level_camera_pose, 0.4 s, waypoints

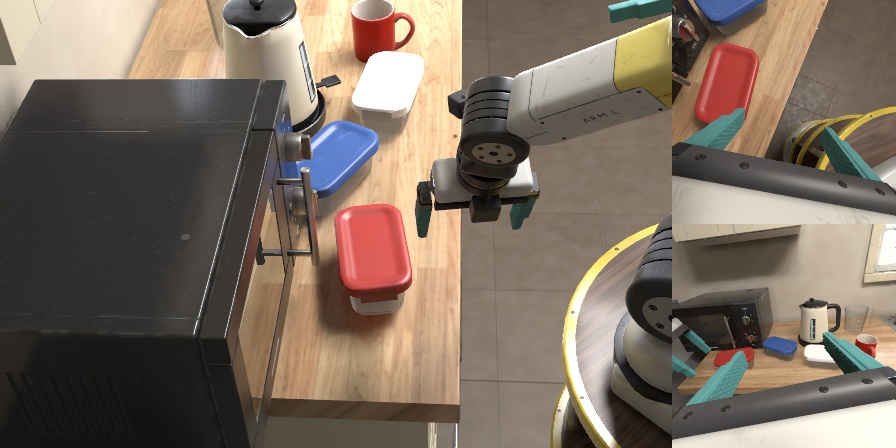R 329 705 1224, -97 23 1, -2 -13 99, 110. L 110 863 929, -5 91 41, 100 2 8, 110. Camera 1016, -5 68 73, 100 7 0
R582676556403523501498487599110 L528716482495591541600502508110

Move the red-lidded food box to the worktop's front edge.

R582676556403522501498487599110 L496727502500600503600500507110
